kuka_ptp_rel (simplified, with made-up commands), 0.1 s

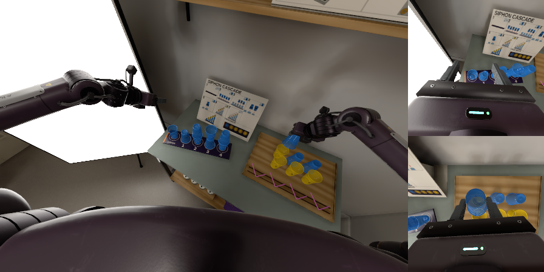R joints 33 68 -38 97 -64 -33 -62, 546 -414 1013, 44 -14 -89, -34 -94 -2, 48. L joints 105 74 -113 113 -35 -15 -75, 597 271 1148, 71 -22 -67, -30 -95 0, 77. Torso joints 863. Base. Camera 127 6 1563, 56 5 -83, 9 -100 0

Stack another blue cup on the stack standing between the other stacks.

R: PTP_REL {A1 0.53, A2 -1.00, A3 -0.32, A4 1.78, A5 0.17, A6 0.41, A7 -2.14}
R: GRIP(47.6)
